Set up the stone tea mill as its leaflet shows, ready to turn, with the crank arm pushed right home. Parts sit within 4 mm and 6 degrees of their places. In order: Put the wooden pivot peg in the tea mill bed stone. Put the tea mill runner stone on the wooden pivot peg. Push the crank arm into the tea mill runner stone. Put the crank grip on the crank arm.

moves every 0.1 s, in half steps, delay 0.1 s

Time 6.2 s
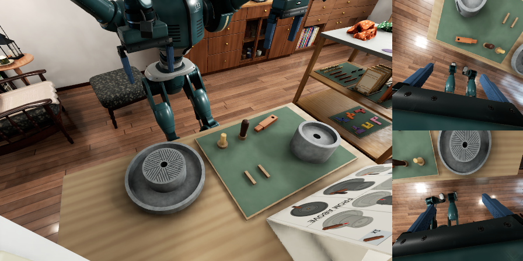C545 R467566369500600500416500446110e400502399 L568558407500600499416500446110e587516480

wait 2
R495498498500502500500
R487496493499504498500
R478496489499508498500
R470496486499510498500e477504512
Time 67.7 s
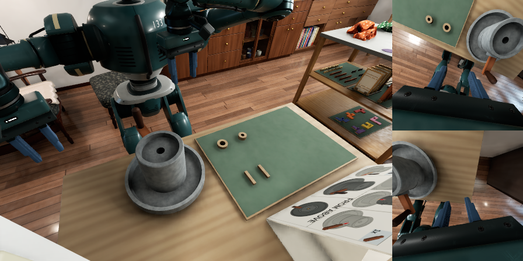C545 R418582311502600501425502434034e349547336 L490569370501600500418501443052e556527403

hold
hold
hold
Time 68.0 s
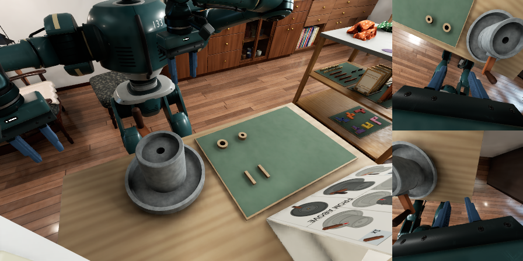C545 R418582311502600501425502434034e349547336 L490569370501600500418501443052e556527403

done
